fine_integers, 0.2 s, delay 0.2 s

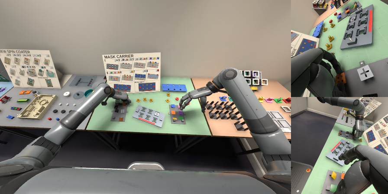R 425 -257 143, -36 5 -93, 20 98 -3, 96, tips 17 -13 122, 29 106 123, 6 107 125, -18 107 121. L 532 171 15, 1 0 -100, -33 94 -1, 9, tips 17 -28 108, 25 -63 110, 6 -44 74, -13 -40 67. Base. Camera 125 2 617, 62 2 -78, 3 -100 0
42462,-25690,14330,-2837,-27597,-145,9600,1693,-1274,12193,2906,10598,12349,560,10702,12461,-1797,10683,12107,53155,17142,1453,-5222,30917,-68,919,1748,-2755,10802,2538,-6293,10974,560,-4355,7443,-1310,-4017,6667,0,0,0

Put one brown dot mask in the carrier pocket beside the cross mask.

42518,-25663,14299,-2838,-27591,-142,9600,1682,-1267,12195,2905,10593,12351,560,10697,12462,-1797,10676,12109,53174,17199,1298,-5219,30928,-48,473,1841,-3124,10620,2536,-5929,10739,560,-4355,7143,-1312,-4021,6263,0,0,3
